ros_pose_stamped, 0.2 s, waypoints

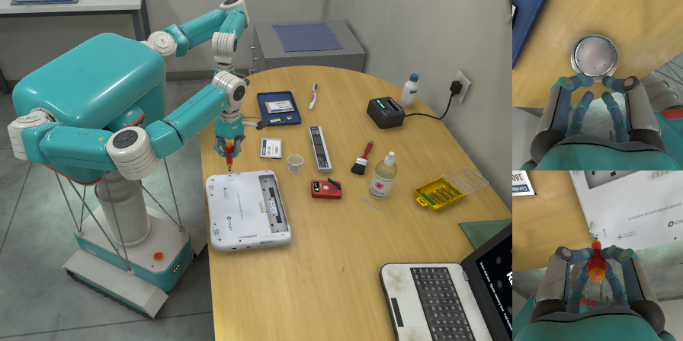R 478 16 884, -1 0 -100, -44 -90 1, 17, tips 0 -16 122, 14 0 122, 0 15 122, -16 0 122. L 313 290 840, 0 0 -100, 57 -82 0, 22, tips 0 18 123, 18 0 123, 0 -17 123, -18 0 123. Base. Camera 921 -764 1674, -30 65 -69, 90 44 3
right_pose: {position: {x: 0.4781, y: 0.0163, z: 0.8845}, orientation: {x: 0.974, y: -0.225, z: -0.006, w: 0.003}}
right_gripper: {position: 0.0170}
right_thumb: {thumb_x: 0.0000, thumb_y: -0.0159, thumb_z: 0.1218}
right_index: {index_x: 0.0141, index_y: 0.0000, index_z: 0.1222}
right_middle: {middle_x: 0.0000, middle_y: 0.0145, middle_z: 0.1222}
right_ring: {ring_x: -0.0165, ring_y: 0.0000, ring_z: 0.1222}
left_pose: {position: {x: 0.3133, y: 0.2902, z: 0.8400}, orientation: {x: -0.955, y: -0.298, z: 0.000, w: 0.002}}
left_gripper: {position: 0.0218}
left_thumb: {thumb_x: 0.0000, thumb_y: 0.0177, thumb_z: 0.1234}
left_index: {index_x: 0.0178, index_y: 0.0000, index_z: 0.1229}
left_middle: {middle_x: 0.0000, middle_y: -0.0175, middle_z: 0.1234}
left_ring: {ring_x: -0.0180, ring_y: 0.0000, ring_z: 0.1231}
base: {forward: 0.0000, left: 0.0000, turn_left: 0.000}

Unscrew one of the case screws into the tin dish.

right_pose: {position: {x: 0.4776, y: 0.0162, z: 0.8920}, orientation: {x: 0.974, y: -0.225, z: -0.005, w: 0.003}}
right_gripper: {position: 0.0019}
right_thumb: {thumb_x: 0.0010, thumb_y: 0.0065, thumb_z: 0.1075}
right_index: {index_x: -0.0170, index_y: 0.0080, index_z: 0.0991}
right_middle: {middle_x: 0.0060, middle_y: -0.0214, middle_z: 0.0922}
right_ring: {ring_x: 0.0127, ring_y: 0.0100, ring_z: 0.1021}
left_pose: {position: {x: 0.3133, y: 0.2900, z: 0.8401}, orientation: {x: -0.955, y: -0.298, z: -0.001, w: 0.001}}
left_thumb: {thumb_x: 0.0000, thumb_y: 0.0172, thumb_z: 0.1235}
left_index: {index_x: 0.0177, index_y: 0.0000, index_z: 0.1229}
left_middle: {middle_x: 0.0000, middle_y: -0.0178, middle_z: 0.1235}
